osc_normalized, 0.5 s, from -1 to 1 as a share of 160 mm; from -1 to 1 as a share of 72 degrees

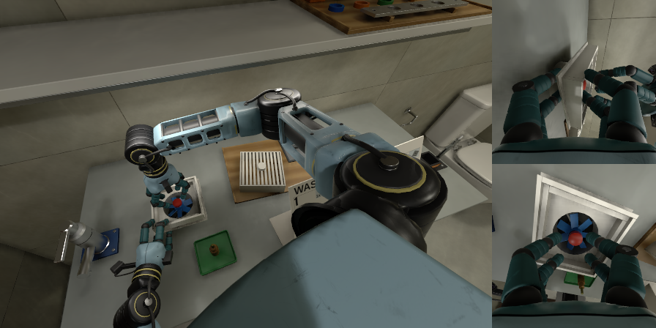R 473 -116 109, 0 0 -100, -15 -99 0, 33, tips 19 -25 131, 19 24 131, -19 25 131, -19 -24 131. L 437 -40 68, 75 -56 -35, 28 -21 94, 26, tips 19 21 128, 19 -22 131, -19 -22 131, -19 14 129. Base. Head -46 52. Camera 105 -56 644, 43 -44 -79, -72 -70 0

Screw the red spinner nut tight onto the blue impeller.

[-0.001, 0.001, -0.001, -0.003, 0.000, 0.583, 0.41, 0.000, 0.000, 0.000, 0.000, 0.000, 0.000, 0.000, 0.000, 0.000, 0.000, 0.000, 0.000, 0.000, 0.000, 0.000, 0.000, 0.000, 0.000, 0.80, 0.000, 0.000, 0.000, 0.000, 0.000, 0.000, 0.000, 0.000, 0.000, 0.000, 0.000, 0.000, 0.000, 0.000, 0.000, 0.000, 0.000]
